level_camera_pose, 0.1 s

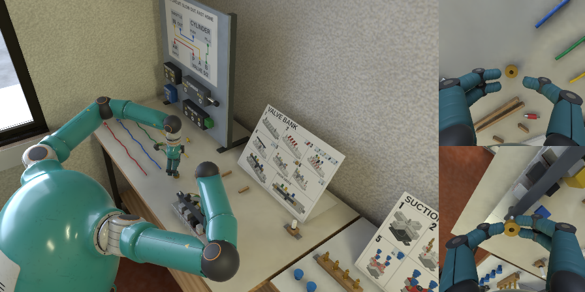R -19 948 795, 4 100 -1, 19 0 98, 17, tips 0 -19 130, 12 13 130, -12 17 131. L -176 1007 1142, -1 100 1, 15 0 99, 32, tips 0 25 129, 12 -24 131, -12 -24 130. Base. Camera 1048, 1 61 79, 100 -1 0
R495737449504600499519500598017t500500500i500500500m500500500 L456752535499600501515500599032t500500500i500500500m500500500 B500500500

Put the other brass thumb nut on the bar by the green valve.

R495738449504600499519500598003t500507497i500496498m500494497
